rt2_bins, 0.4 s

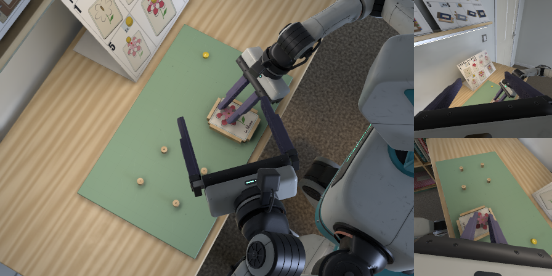R 427 17 55, 23 54 -81, 92 -39 0, 30. L 361 159 438, 71 -59 -38, -64 -77 2, 128. Camera 222 424 1235, 17 -26 -95, -81 -58 2

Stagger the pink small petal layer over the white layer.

0 128 128 126 128 128 128 165 128 128 128 128 128 128 0
